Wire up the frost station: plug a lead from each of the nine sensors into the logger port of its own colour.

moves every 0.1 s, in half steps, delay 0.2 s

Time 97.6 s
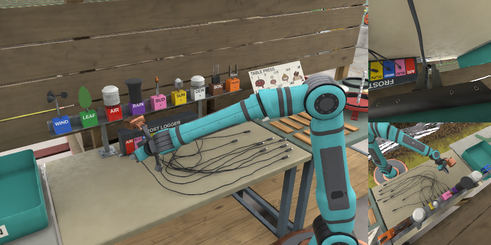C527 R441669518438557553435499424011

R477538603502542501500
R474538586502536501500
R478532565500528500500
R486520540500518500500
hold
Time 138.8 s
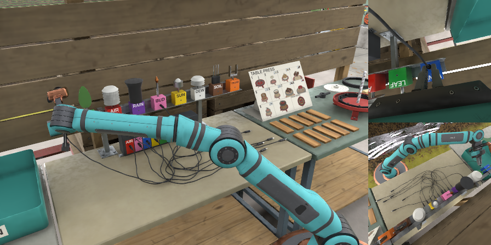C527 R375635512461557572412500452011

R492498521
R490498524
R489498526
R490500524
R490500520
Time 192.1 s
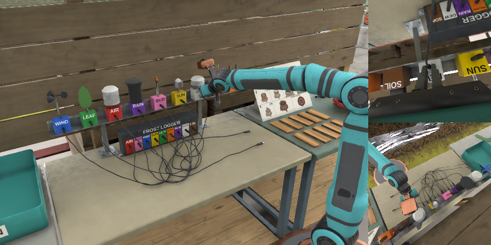C527 R520636597462558571412500452011

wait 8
R503498499500500500513
hold
hold
hold
R504492493502504501500
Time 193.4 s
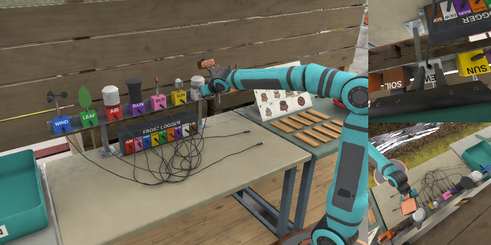C527 R521636597462558571412500452024

R513486480502510501500
R524474461502522501500
R542464440502532501500
R553458431502542501500
R561462430500546500500
R565472439500548500500
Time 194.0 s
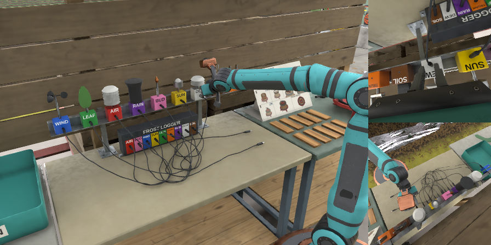C527 R525632590471557577406500465024

R569488452500548500500
R572502465500548500500
R574512473498548499500
R574518477498548499500
R576520478498548499500
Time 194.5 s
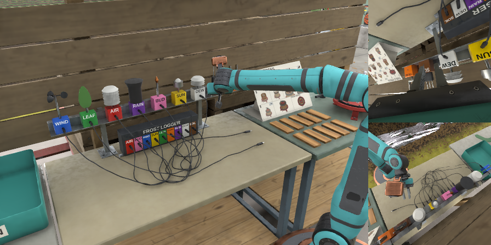C527 R539628579499557582400499499024

R576522478499548497500
R576522478499548497500
R575524480499548497500
R574526482498548499500
R572532487498550499500
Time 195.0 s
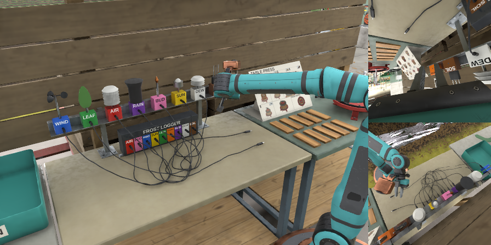C527 R555632574527557577406499533024

R569538493498550499500
R564548501498548499500
R560558510498548499500
R555568524498548499500
R547584540498548499500
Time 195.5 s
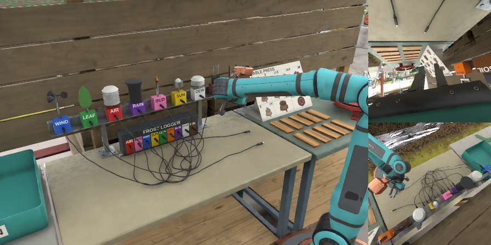C527 R570640573552557563423499564024

R538594558498544499500
R525602569498540499500
R514602574500532500500
R506598577501526498500
R502586571500520500500
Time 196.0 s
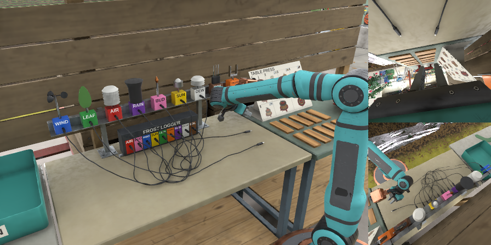C527 R578659583570558542448500586024

R500568556500514500500
R499544538500510500500
R500520518
hold
hold
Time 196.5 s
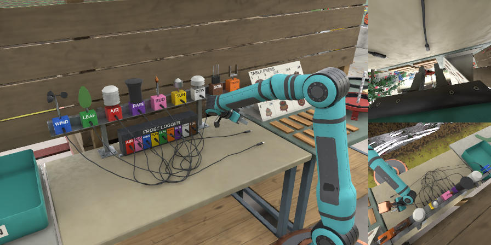C527 R578675596575557533460500592024

hold
hold
R510516503500498500500
R518536505
R524554506500498500500
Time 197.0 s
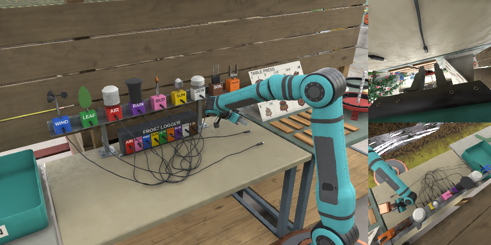C527 R578676597575557533460500592024

R524560506500498500500
R516552504
R511540501
R504522500
R503510499
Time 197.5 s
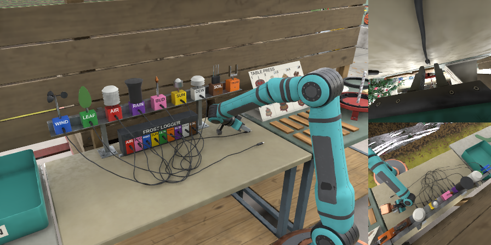C527 R582688598575557534459500591024

hold
hold
R501498498500500500477
hold
hold
hold
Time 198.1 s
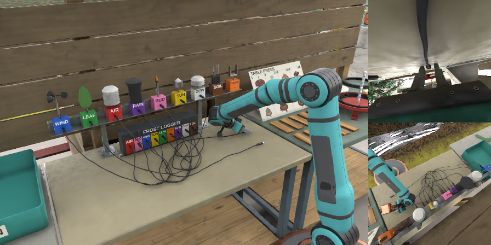C527 R582689598575557534459500591011

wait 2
R499476493500492500500
R498452486500482500500
R498418474501468503500
R497396467501460503500
R496386464502454501500
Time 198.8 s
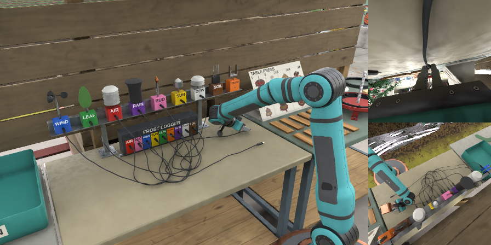C527 R581683596572557540451500587011

R493388465500454500500
R494394468500452500500
R495400466500452500500
R495406466502452501500
R495412466502452501500
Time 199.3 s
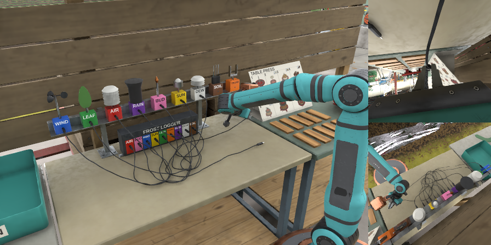C527 R580660589554558562424500565011

R493418470502452501500
R490424470500452500500
R486428475500452500500
R479434480499452502500
R471440490501452503500
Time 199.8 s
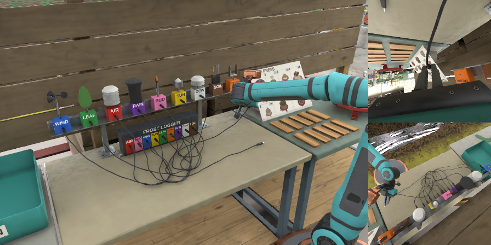C527 R578643583529557577406501535011

R462446496501452503500
R452454507502452501500
R442462517500452500500
R435474530500452500500
R433484542501454503500
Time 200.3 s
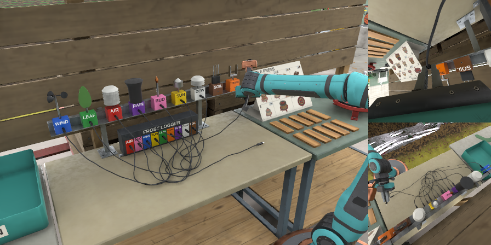C527 R569632583500558582400501500011

R434498554501456503500
R433506565501456503500
R437516575500458500500
R440524582500462500500
R454524573502470501500
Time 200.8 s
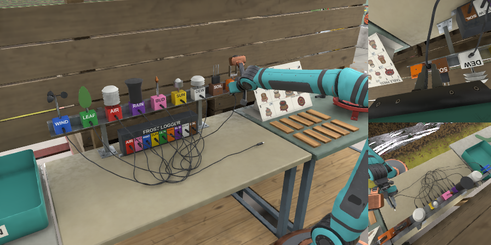C527 R555632594473558577406500467011

R467520555501478503500
R483508529
hold
R497500501500498500500
R501498498
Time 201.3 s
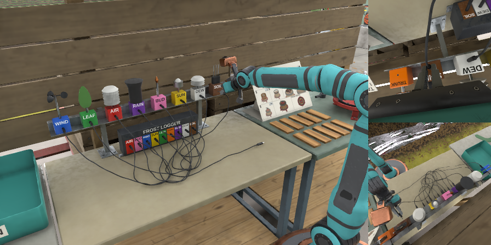C527 R547636605461557572412500453011

hold
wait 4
R500498496
hold
hold
hold
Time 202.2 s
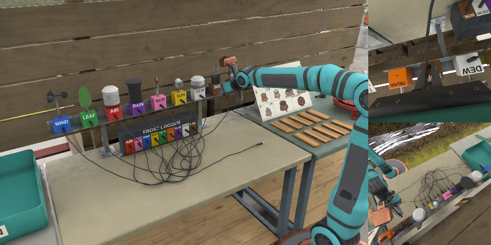C527 R547636605461557572412500452011

R499496502
R496496507
R494496512
R492498516
R490498520
R488500523
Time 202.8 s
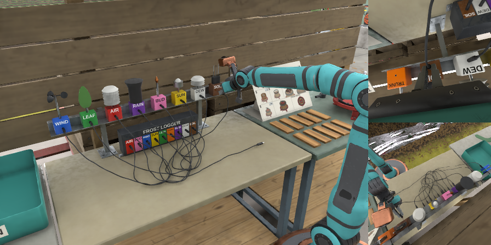C527 R546635607461557572412500452011

R487500525
R488502523
R490502520
hold
R495500506
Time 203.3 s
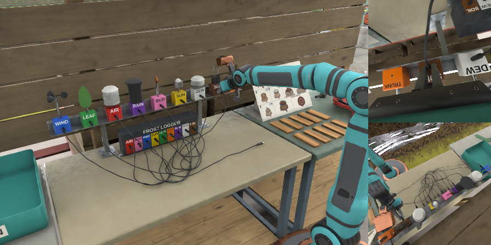C527 R545636610461558571412500452011

R497498501
R498498499
hold
hold
R501496498500500500500
hold
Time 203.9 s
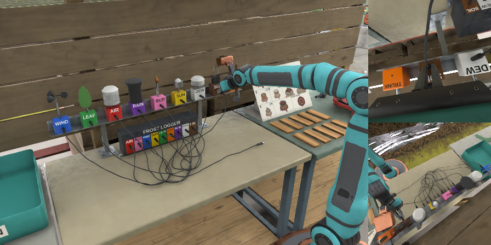C527 R545636610461558572412500452011

hold
hold
R501496498502500501514
hold
hold
R502498496
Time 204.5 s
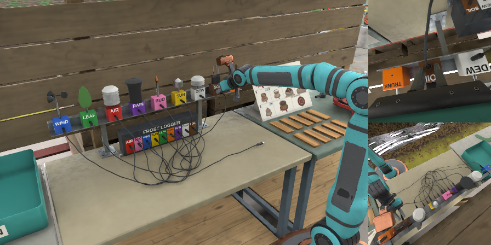C527 R545635610461558572412500453025

hold
R505492489500504500500
R513486480500512500500
R526474457500524500500
R540464440500536500500
R550460429500544500500
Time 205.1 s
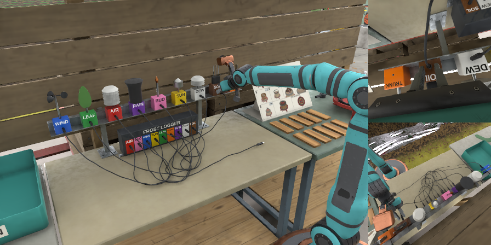C527 R546634608464558573410500456025

R552462428500548500500
R552474434500548500500
R549486440502548501500
R547502448501548498500
R545514451501548498500
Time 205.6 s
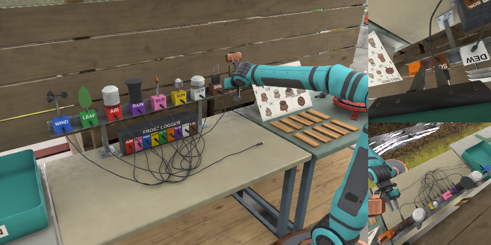C527 R556628594489558581401499487025

R544522457498550499500
R544524457498550499500
R542524457498550499500
R543524455498548499500
R542528454498548499500
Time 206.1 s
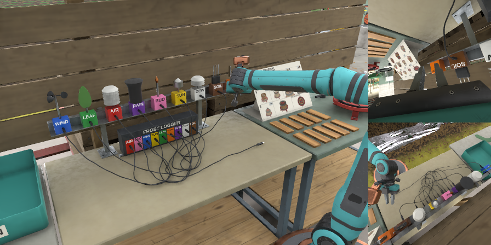C527 R566631584518557580403499523025

R544534453498548499500
R542542454498548499500
R542550454498550499500
R541562456498550499500
R541576456498550499500
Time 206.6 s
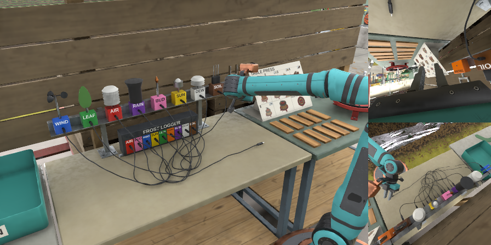C527 R575638575544557569416499555025

R540596457498548499500
R537612458496546498500
R531624466496540498500
R525626472496534500500
R521608481497526501500
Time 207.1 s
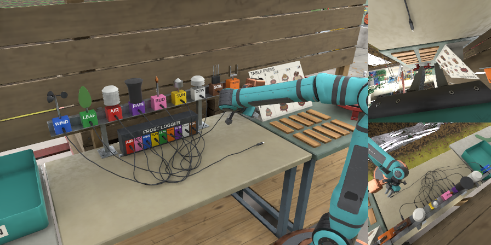C527 R583656566566557549441499580025

R516582486497520501500
R509548491
hold
R502506496
hold
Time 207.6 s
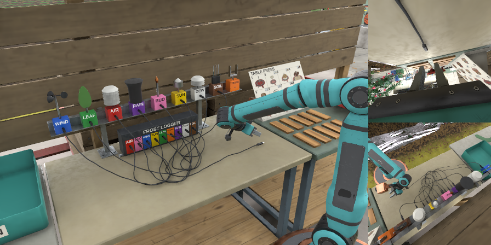C527 R586675563573557538454500589025

R503498499500500500500
R503498499
R508512502
R513532505
R521550506
R523560507500498500500
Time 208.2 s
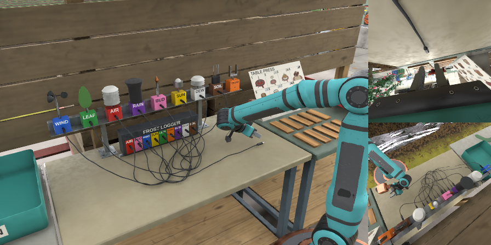C527 R587678563573557537454500589025

R518554505
R510544503
R504526500
R503514499
hold
